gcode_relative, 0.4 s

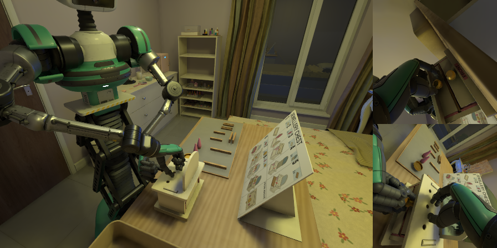R 495 -44 126, 33 9 -94, -5 100 8, 24, tips 14 28 124, 23 66 125, 6 66 125, -10 41 66, -21 39 59. L 441 -53 81, 96 27 -4, -27 96 1, 3, tips 3 -35 125, 30 -62 126, 7 -44 69, -10 -41 63, -21 -40 56. Base. Camera 840 -406 575, -55 69 -46, 78 62 -1

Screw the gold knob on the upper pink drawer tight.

T1 G91 G1 X0.0 Y0.0 Z0.0 A0.0 B0.0 C0.0 S31.5
T2 G91 G1 X0.0 Y0.0 Z0.0 A0.0 B0.0 C0.0 S13.6
T2 M100 (thumb) 14.7 2.2 -0.3
T2 M100 (index) -13.1 -2.5 -0.8
